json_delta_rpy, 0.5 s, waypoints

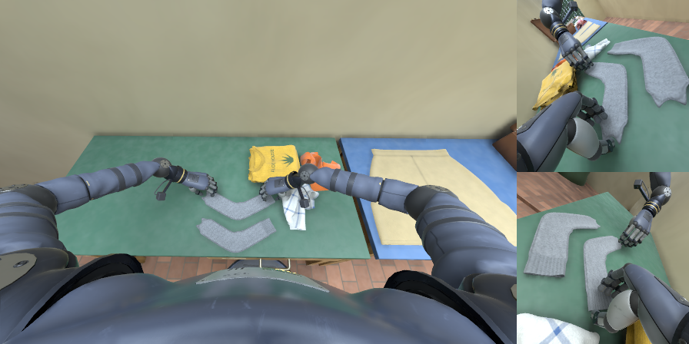R 421 -38 828, 0 7 -100, -2 100 7, 34, tips 15 22 124, 21 71 126, 4 71 126, -13 72 122, -28 75 110. L 428 251 828, 0 -7 -100, -4 100 -7, 34, tips 14 -22 124, 21 -71 125, 4 -72 125, -12 -72 122, -28 -74 109. Base. Head 3 58. Camera 119 4 1529, 53 3 -85, 5 -100 0

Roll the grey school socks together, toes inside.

{"right": {"position": {"x": 1.3, "y": 0.5, "z": -12.7}, "rotation": {"roll": 0.0, "pitch": -0.1, "yaw": 0.0}, "thumb": {"thumb_x": 0.1, "thumb_y": -0.1, "thumb_z": 0.0}, "index": {"index_x": 0.0, "index_y": -0.1, "index_z": 0.0}, "little": {"little_x": 0.0, "little_y": -0.4, "little_z": 0.0}}, "left": {"position": {"x": 1.2, "y": -1.2, "z": -13.2}, "rotation": {"roll": 0.0, "pitch": -0.1, "yaw": 0.0}, "thumb": {"thumb_x": 0.1, "thumb_y": 0.2, "thumb_z": 0.0}, "index": {"index_x": 0.0, "index_y": 0.6, "index_z": 0.0}, "middle": {"middle_x": 0.0, "middle_y": 0.7, "middle_z": -0.1}, "ring": {"ring_x": 0.1, "ring_y": 0.7, "ring_z": -0.1}, "little": {"little_x": 0.0, "little_y": -0.2, "little_z": 0.0}}, "head": {"pan": -0.2, "tilt": 0.0}}
